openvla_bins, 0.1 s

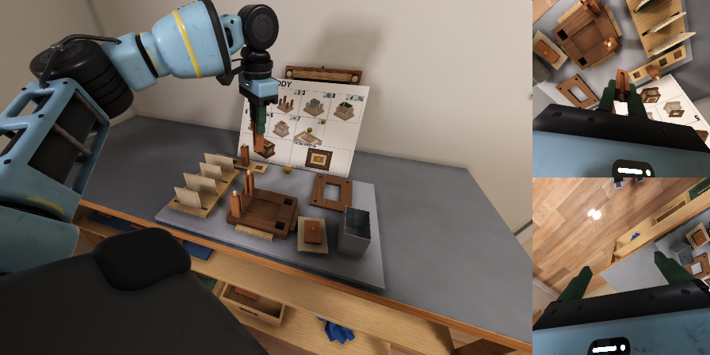R 301 102 113, 0 77 63, -77 -41 50, 110. L -21 -132 526, -1 77 64, -49 -56 67, 21. Head 40 39. Camera 1290, 0 -77 -64

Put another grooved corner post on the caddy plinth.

128 128 128 128 128 128 255 141 141 119 129 105 110 1 128 128
